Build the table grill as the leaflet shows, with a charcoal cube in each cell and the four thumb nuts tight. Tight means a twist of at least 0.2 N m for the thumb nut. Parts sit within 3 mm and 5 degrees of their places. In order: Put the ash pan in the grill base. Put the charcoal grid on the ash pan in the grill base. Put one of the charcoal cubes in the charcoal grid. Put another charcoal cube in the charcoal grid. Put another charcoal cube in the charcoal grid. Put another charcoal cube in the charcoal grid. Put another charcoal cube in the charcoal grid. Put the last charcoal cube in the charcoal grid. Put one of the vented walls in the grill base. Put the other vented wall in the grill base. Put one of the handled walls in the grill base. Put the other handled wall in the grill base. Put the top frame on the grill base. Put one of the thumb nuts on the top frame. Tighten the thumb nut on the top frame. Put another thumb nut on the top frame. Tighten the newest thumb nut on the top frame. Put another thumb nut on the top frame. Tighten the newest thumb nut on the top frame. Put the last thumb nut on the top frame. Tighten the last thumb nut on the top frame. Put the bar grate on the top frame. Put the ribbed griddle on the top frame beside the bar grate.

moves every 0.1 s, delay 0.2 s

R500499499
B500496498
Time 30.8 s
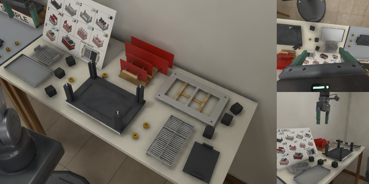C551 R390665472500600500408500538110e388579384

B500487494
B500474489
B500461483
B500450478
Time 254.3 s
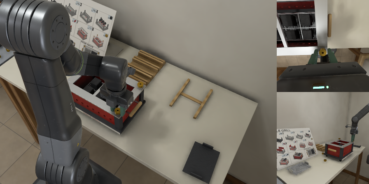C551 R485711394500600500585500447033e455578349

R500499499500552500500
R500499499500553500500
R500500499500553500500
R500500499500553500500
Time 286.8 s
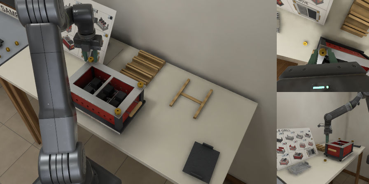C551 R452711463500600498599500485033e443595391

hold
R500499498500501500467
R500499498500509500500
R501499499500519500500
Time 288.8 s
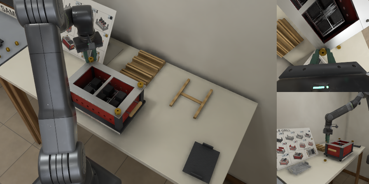C551 R452711463500600500406500466025e443595391

R501499498500552500500
R500499498500553500500
R500499498500553500500
R500499498500552500500
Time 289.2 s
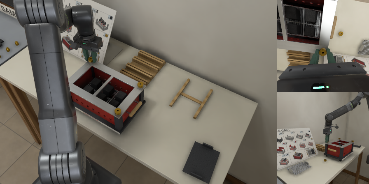C551 R452711463500600500414500551025e443595391

R500499498500552500500
R500499498500552500500
R500499498500553500500
R500499498500553500500
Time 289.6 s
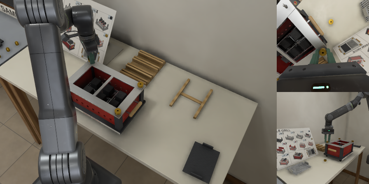C551 R452711463500600500476500597025e443595391

R500499498500552500500
R500499498500552500500
R500499498500553500500
R500499499500551500500
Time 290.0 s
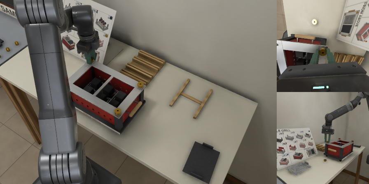C551 R452711463500600500543500590025e443595391

R500499499500539500500
R500499499500526500500
R500499499500513500500
hold
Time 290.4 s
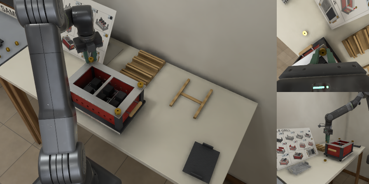C551 R452711463500600500593500536025e443595391

hold
R500499499501491500510
R500499499501480500508
R500499499500466500500
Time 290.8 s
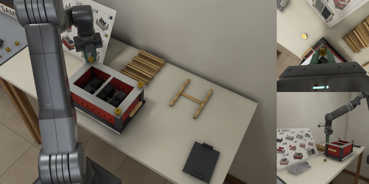C551 R452711463500600500596500529025e443595391

R500499499500454500500
R501499498500448500500
R501499498500447500500
R501499498500447500500
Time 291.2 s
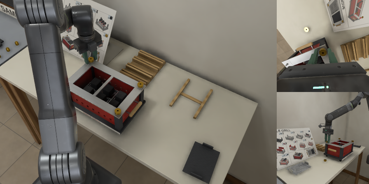C551 R452711463500600500564500577033e443595391

R500499499500447500500
R500499499500447500500
R500499499500447500500
R501499498500447500500
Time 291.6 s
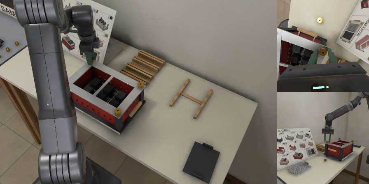C551 R452711463500600500489500599033e443595391

R501499498500447500500
R500499498500447500500
R500499499500447500500
R500499499500448500500
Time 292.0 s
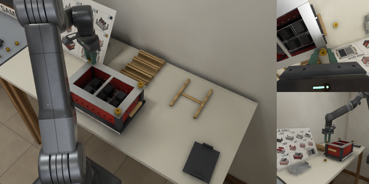C551 R452711463500600500421500562033e443595391

R501499499500448500500
R501499498500447500500
R500499498500447500500
R500499499500447500500
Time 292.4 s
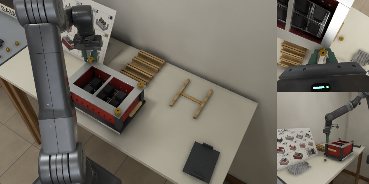C551 R452711463500600500401500488033e443595391

R500499499500447500500
R501499498500447500500
R501499498500447500500
R500499499500447500500
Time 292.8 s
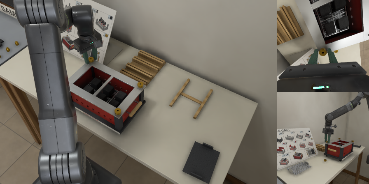C551 R452711463500600500440500420033e443595391

R500499499500447500500
R500499498501447500500
R501499498501447500500
R501499499500447500500
